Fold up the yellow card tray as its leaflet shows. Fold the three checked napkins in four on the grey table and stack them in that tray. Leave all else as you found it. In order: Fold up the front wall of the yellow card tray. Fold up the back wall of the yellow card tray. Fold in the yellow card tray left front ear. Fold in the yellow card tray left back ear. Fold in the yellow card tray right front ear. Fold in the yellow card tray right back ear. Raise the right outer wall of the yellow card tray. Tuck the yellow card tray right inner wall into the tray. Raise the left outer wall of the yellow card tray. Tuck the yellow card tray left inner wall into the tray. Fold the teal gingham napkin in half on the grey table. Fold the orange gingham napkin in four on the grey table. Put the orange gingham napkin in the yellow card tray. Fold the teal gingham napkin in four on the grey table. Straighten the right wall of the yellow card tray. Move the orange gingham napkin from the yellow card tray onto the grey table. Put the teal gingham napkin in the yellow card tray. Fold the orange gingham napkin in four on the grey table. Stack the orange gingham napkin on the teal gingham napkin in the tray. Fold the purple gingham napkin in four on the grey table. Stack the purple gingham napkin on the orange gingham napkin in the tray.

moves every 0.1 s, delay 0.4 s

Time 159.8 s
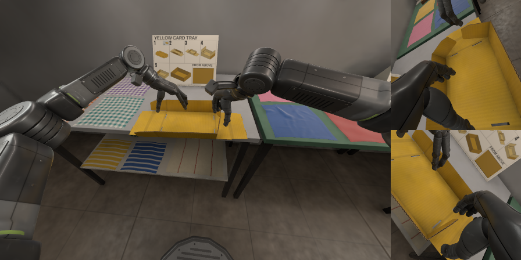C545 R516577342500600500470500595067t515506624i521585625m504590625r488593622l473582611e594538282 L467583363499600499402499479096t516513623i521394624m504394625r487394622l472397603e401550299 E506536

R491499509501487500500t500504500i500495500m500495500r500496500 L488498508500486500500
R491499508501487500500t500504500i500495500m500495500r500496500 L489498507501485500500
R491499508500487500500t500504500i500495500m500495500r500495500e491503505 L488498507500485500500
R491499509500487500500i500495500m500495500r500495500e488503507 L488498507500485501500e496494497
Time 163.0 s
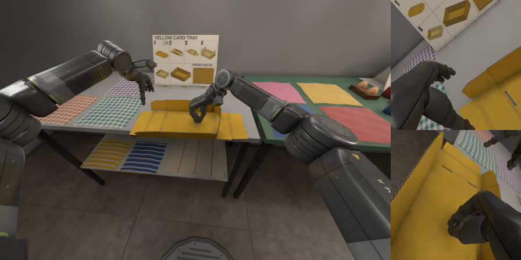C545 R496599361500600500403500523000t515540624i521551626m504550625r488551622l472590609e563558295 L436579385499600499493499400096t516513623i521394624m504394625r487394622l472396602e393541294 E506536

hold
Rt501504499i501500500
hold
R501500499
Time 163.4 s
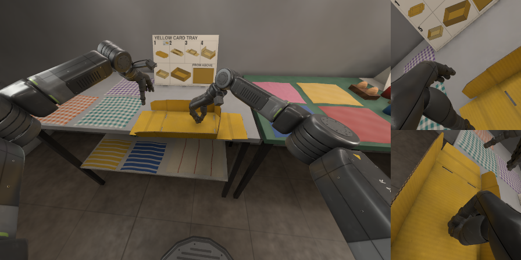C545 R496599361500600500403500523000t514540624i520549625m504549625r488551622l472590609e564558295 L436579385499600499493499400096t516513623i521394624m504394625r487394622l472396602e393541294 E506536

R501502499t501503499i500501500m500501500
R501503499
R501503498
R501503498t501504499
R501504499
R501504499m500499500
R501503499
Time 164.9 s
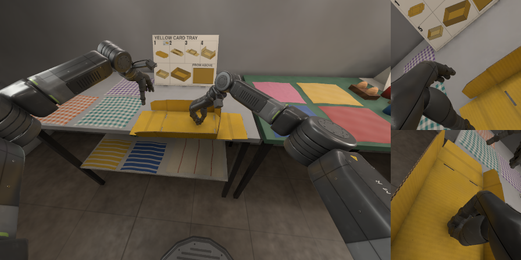C545 R496601361500600500403500523000t514540624i521548625m504549625r488551622l472590609e564559295 L436580385499600499493499400096t516513623i521394624m504394625r487394622l472396602e393541294 E506536

R501500498
R501503498t500502499i500503500
R501505498
R501508498t501508498i500500499m501499500
R501509499t502513496i500497498m501498499
R501510499
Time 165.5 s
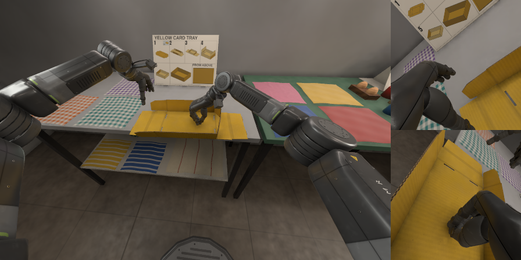C545 R496601361500600500403500523000t514540623i522548625m504549625r488551622l472590609e564560295 L436579385499600499493499400096t516513623i521394624m504394625r487394622l472396602e393541294 E506536

R500510499i499497498
hold
hold
Rt503512496
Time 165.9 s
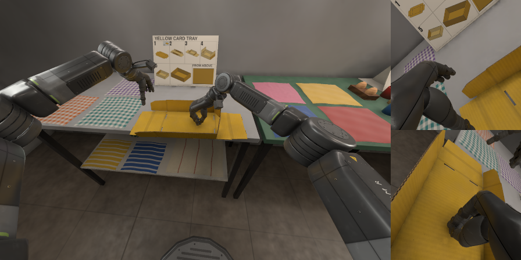C545 R496602361500600500403500524000t513541623i522547625m504549625r488551622l472590609e564560295 L436579385499600499493499400096t516513623i521394624m504394625r487394622l472396602e393541295 E506536

Rt503513496i499496498
hold
hold
R500511499
R500510499t503513496
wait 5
Rt503512496i500497498
hold
hold
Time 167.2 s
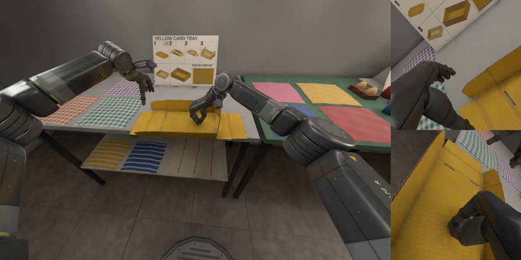C545 R496602361500600500403500524000t513541623i521547625m504549625r488551622l472590609e563560295 L436579385499600499493499400096t516513623i521394624m504394625r487394622l472396602e393541295 E506536

Rt502511496i500498499
hold
Ri501498499
hold
hold
Ri499498499
Rt502511496
Rt502512496
Ri499497498
hold
Rt503512496
Rt503513496i499496498
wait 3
L501504500
L501510499
L501519499
L501525499501499500500
L501529499
Rt503512496i499497498 L501527499
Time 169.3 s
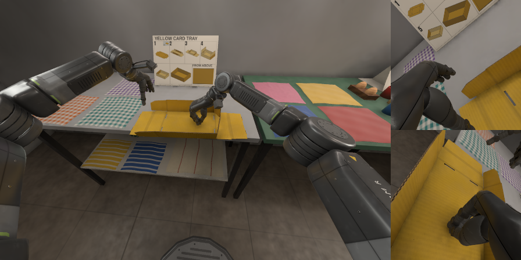C545 R496602361500600500403500524000t513541624i521547624m504549625r488551622l472590609e563560295 L436580385499600499493499400096t516513623i521394624m504394625r487394622l472396602e393541295 E506536

L501522499500500499500
Rt502511496i500498499 L501516497
L500510488
L499506478e485499489
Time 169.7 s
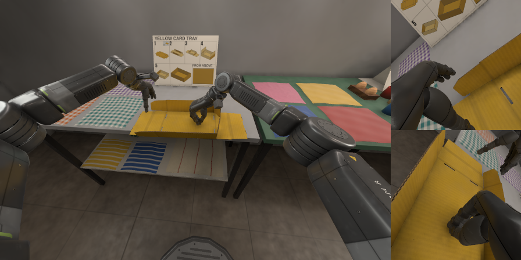C545 R496602361500600500403500524000t513541624i521547624m504549625r488551622l472590609e563560295 L436591385499600500494500400096t516513623i521394624m504394625r487394622l472396602e392546295 E506536

L499501476
L499496480
L500495484
L502494485i500502500
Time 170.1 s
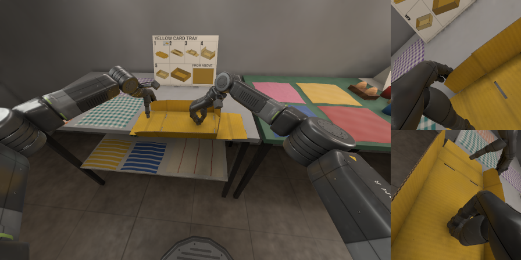C545 R496602361500600500403500524000t513541624i522547624m504549625r488551622l472590609e563560295 L437597382500600500494500400096t516513623i521394624m504394625r487394622l472396602e390549294 E506536

Rt503512496i499497498 L504494485i500502501
L506494485
L508494485
Rt503513496i499496498 L509495486
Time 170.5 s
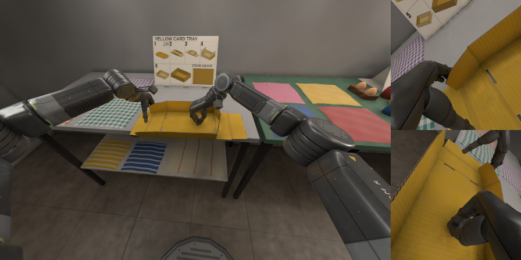C545 R496602362500600500403500524000t513541623i522547624m504549625r488551622l472590609e563560296 L436596375500600500494500400096t516513623i521393624m504394625r487394622l472396602e385548289 E506536

L511495487
L512495488
L514496489
Rt503512496i499497498 L515497491
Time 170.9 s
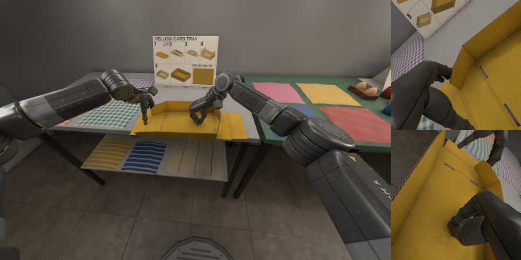C545 R496602362500600500403500524000t513541624i521547624m504549625r488551622l472590609e563560296 L439594369500600500494500400096t515513623i521394624m504394625r487394622l472396602e382548287 E506536

L515497493e505494504
L516497494500500500500
L517498495
Rt503513496i500496498 L517500496
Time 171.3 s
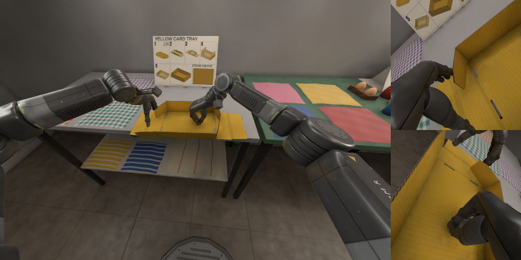C545 R496602362500600500403500524000t513541624i521547624m504549625r488551622l472590609e563560296 L443593364500600500494500400096t515513623i521395624m504394625r487394622l472396602e382547287 E506536

Rt503512496i500497499 L517500498
Rt503511496i500498499m500498499 L517500500i501500500
Rt502509496i500499499 L517500503
Ri500498499 L517501504
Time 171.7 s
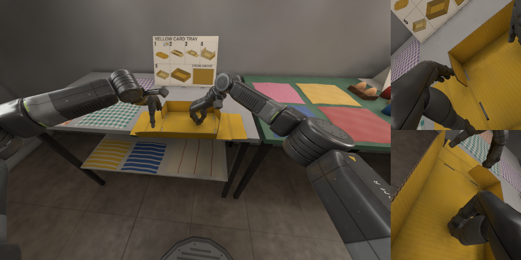C545 R496602362500600500403500524000t513541624i521547624m504549625r488551622l472590609e563560296 L449592362500600500494500400096t515513623i521395624m504394625r487394622l472396602e384545289 E506536

Rt502511496i500497498 L516502505i500499499
L515502507
Rt503512496 L514502508
L513503510i501499500
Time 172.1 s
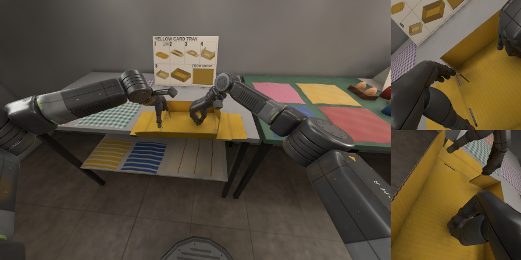C545 R496602362500600500403500524000t513541623i521548625m504549625r488551622l472590609e563560296 L456592362500600500494500400096t515513623i521395624m504394625r487394622l472396602e388545292 E506536

L512504511i501499500
Rt503513496i499497498 L510504511i501502501
L506502507i500503501
L502500502i500504501
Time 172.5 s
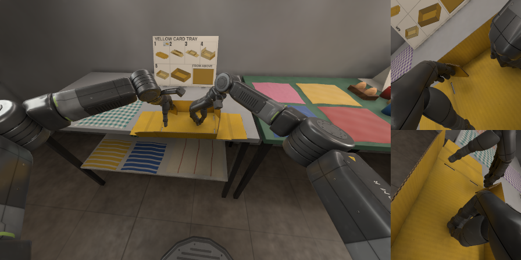C545 R496602362500600500403500524000t513541623i522547624m504549625r488551622l472590609e563560296 L462593365500600500494500400096t515513623i521394624m504394625r487394622l472396602e394546296 E506536

L496497495i500503501
L490495489i500503500e488495493
L484494486i500503501e484494490
L480495486i500503501
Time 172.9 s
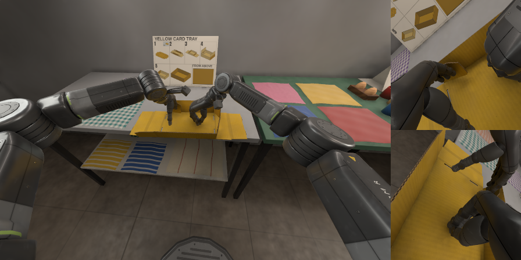C545 R496602362500600500403500524000t513541623i521547624m504549625r488551622l472590609e563560296 L465595369500600500494500400096t515513623i521397625m504394625r487394622l472396602e398547299 E506536

L476495488i500496499
L473497491i500493498
L472498496
L473500501
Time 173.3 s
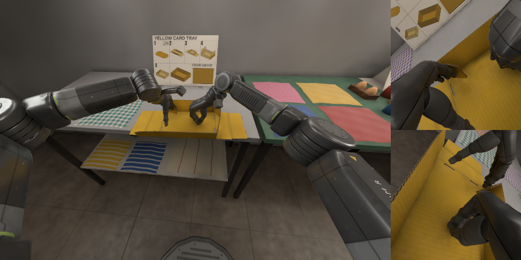C545 R496602361500600500403500524000t513541623i521547624m504549625r488551622l472590609e563560296 L461593364500600500494500400096t516513623i521401626m504394625r487394622l472396602e394545296 E506536

L476501505
L480501507
L488501505
hold
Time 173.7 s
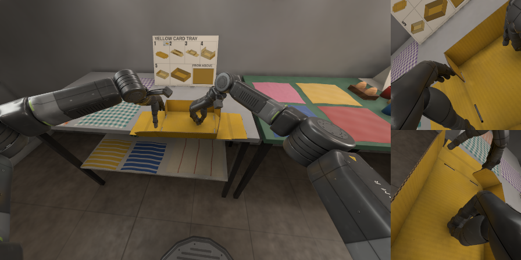C545 R496602361500600500403500524000t513541623i521547624m504549625r488551622l472590609e563560296 L452592362500600500494500400096t516513623i521395624m504394625r487394622l472396602e386545290 E506536

hold
L501499500
hold
hold
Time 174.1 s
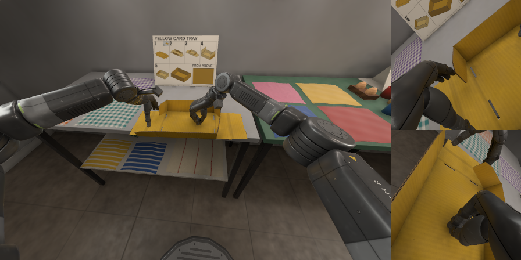C545 R496602361500600500403500524000t513541623i521547624m504549625r488551622l472590609e563560296 L443592364500600500494500400096t516513623i521394624m504394625r487394622l472396602e382547287 E506536

hold
L500500501
hold
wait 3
L500492500
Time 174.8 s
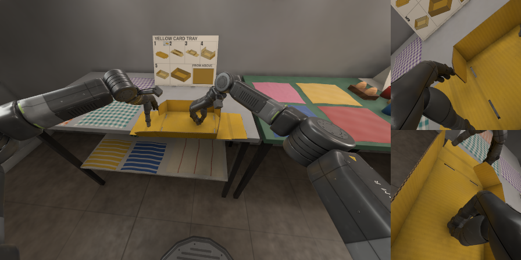C545 R496602361500600500403500524000t513541623i521547624m504549625r488551622l472590609e563560296 L443592364500600500494500400096t516513623i521394624m504394625r487394622l472396602e382547287 E506536

L499484500
L497474501e501486499
L495469499
L494469490
L493474478
L493485467
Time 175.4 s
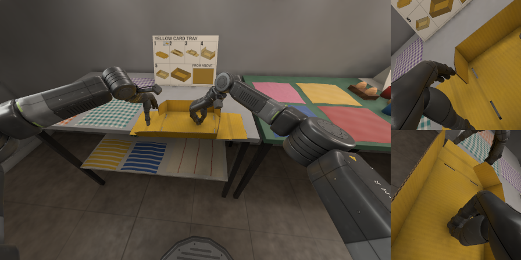C545 R496602361500600500403500524000t513541623i521547624m504549625r488551622l472590609e563560296 L443590364500600500494500400096t516513623i521394624m504394625r487394622l472396602e382546287 E506536

L493493462
L493499459
L493499459
L494500459
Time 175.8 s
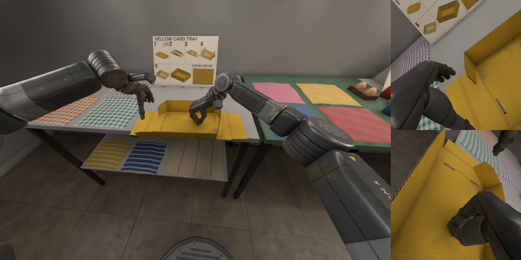C545 R496602362500600500403500524000t513541623i521547624m504549625r488551622l472590609e563560296 L441580362500600500494500400096t516513623i521394624m504394625r487394622l472396602e380541284 E506536

L494500459
L494500460e484501475
L494500459e485502474
L494502460e486503474
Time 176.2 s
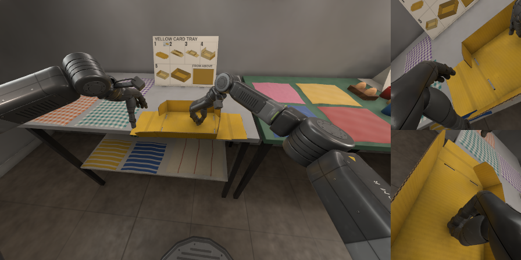C545 R496602362500600500403500524000t513541623i521547624m504549625r488551622l472590609e563560296 L438577345500600501494501400096t516513623i521394624m504394625r487394622l472396602e372542275 E506536

L495505462
L496517472
L498530483
L499537493
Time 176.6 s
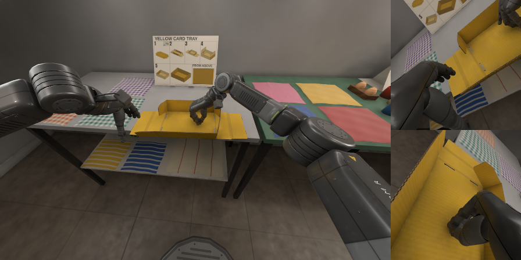C545 R496602362500600500403500524000t513541623i521547624m504549625r488551622l472590609e563560296 L435577328500600501494501400096t516513623i521394624m504394625r487394622l472396602e366543265 E506536

R500511500 L500535498
L501528500
L501521501
L501511501
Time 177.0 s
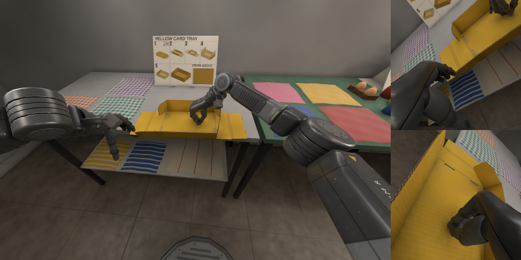C545 R496602362500600500403500524000t513541623i521547624m504549625r488551622l472590609e563560296 L433583317500600501494501400096t516513623i521394624m504394625r487394622l472396602e362547257 E506536

hold
hold
hold
hold
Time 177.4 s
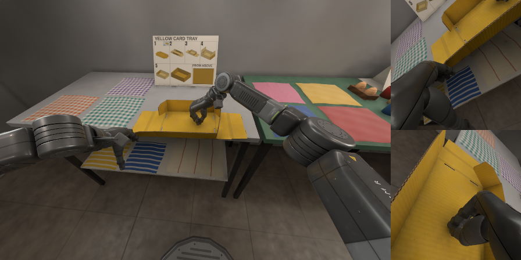C545 R496602362500600500403500524000t513541623i521547624m504549625r488551622l472590609e563560296 L433595316500600500494500400096t516513623i521394624m504394625r487394622l472396602e361550255 E506536

L500500501
L500500502
hold
hold
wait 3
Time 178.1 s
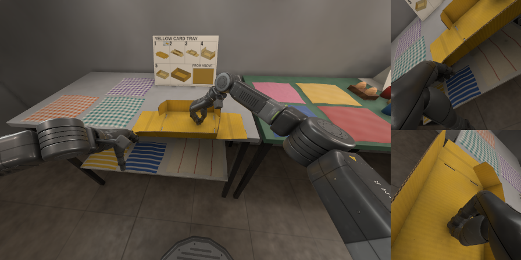C545 R496602362500600500403500524000t513541623i521547624m504549625r488551622l472590609e563560296 L433596316500600500494500400096t516513623i521394624m504394625r487394622l472396602e361550255 E506536

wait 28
L501504511
L501506522
L500504526
L499498522
L500494520
L502494519
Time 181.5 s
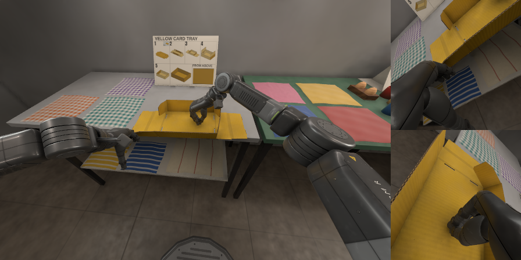C545 R496602362500600500403500524000t513541623i521547624m504549625r488551622l472590609e563560296 L433597319500600500494500400096t516513623i521394624m504394625r487394622l472396602e361550256 E506536

L504494519e508492514
L506494519e507493514
L509494518
L511496516
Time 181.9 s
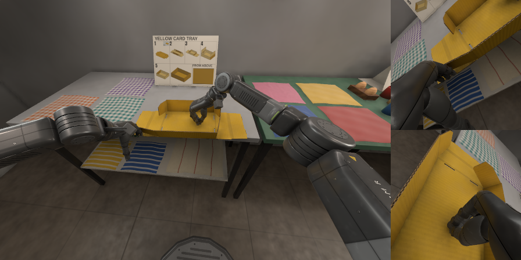C545 R496602362500600500403500524000t513541623i521547624m504549625r488551622l472590609e563560296 L433597327500600500494500400096t516513623i521394624m504394625r487394622l472396602e363550261 E506536

L513495515
Ri499496498 L515495514
L517496512
L517496510
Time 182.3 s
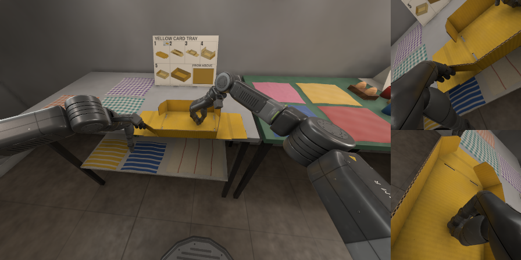C545 R496602362500600500403500524000t513541623i521547624m504549625r488551622l472590609e563560296 L435595334500600500494500400096t516513623i521395624m504394625r487394622l472396602e366548267 E506536

L517497507
L517498505i501499499
L517499503i501498499
L518499502
